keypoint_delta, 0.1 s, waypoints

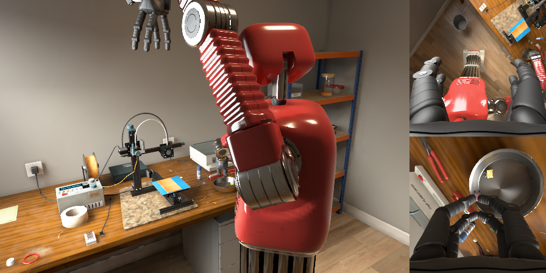R 88 701 1535, 7 86 51, -15 52 -84, 2, tips 18 -10 146, 18 8 144, -18 5 145, -18 -5 145. L -158 -10 909, -13 99 4, 28 0 96, 126, tips 18 74 147, 18 -74 147, -18 -74 147, -18 74 147. Camera 794, -1 30 95, 100 3 0

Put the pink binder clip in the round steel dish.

R501499506505505492505500499t500528483i500467479m500465475r500535475 L501500500
